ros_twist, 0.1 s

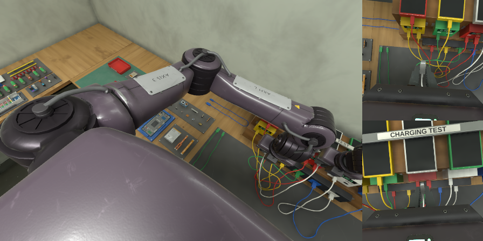R 579 -271 994, 34 0 -94, -2 -100 0, 11. L 476 -88 1018, 34 0 -94, -1 -100 0, 14. Base. Camera 110 40 1586, 40 33 -85, 63 -78 0

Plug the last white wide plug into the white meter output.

right_twist: {linear: {x: 0.024, y: -0.002, z: 0.000}, angular: {x: 0.00, y: 0.00, z: 0.00}}
right_gripper: {position: 0.000}
left_twist: {linear: {x: 0.000, y: 0.000, z: 0.000}, angular: {x: 0.00, y: 0.00, z: 0.00}}
left_gripper: {position: 0.000}
cmd_vel: {linear: {x: 0.000, y: 0.000}, angular: {z: 0.00}}
